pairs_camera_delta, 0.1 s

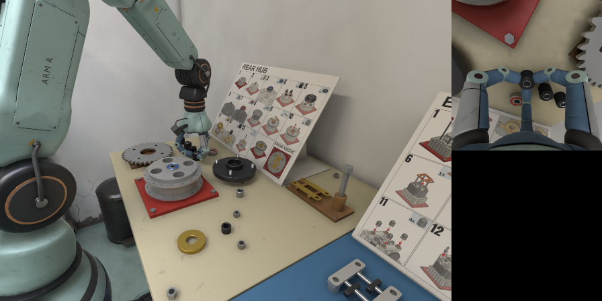R -90 18 747, -1 91 42, -54 -36 76, 21, tips 0 -19 132, 17 10 132, -15 9 132. Base. Camera 345, 1 -91 -42

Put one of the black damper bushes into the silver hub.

position x=+0 y=+0 z=+0 grip=-15 thumb thumb_x=+0 thumb_y=+5 thumb_z=-2 index index_x=-7 index_y=-4 index_z=-4 middle middle_x=+8 middle_y=-4 middle_z=-5
